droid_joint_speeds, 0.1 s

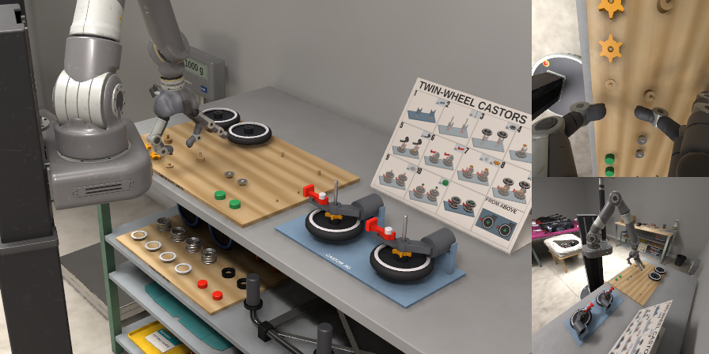R joints -61 28 -6 127 -5 26 27, 311 350 68, 5 2 -100, 94 35 6, 43, tips 0 -34 158, 30 123 159, 0 32 160, -30 124 157. Torso joints 775. Base. Camera -78 -1482 907, 29 85 -44, 95 -32 0

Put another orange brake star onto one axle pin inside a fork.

[-0.45, 0.24, -0.02, -0.33, -0.01, 0.13, 0.39, 0.72, 0.000, 0.000, 0.000, 0.000, 0.000, 0.000, 0.000, 0.000, 0.000, 0.000, 0.000, 0.000, 0.000, 0.000, 0.000, 0.00]
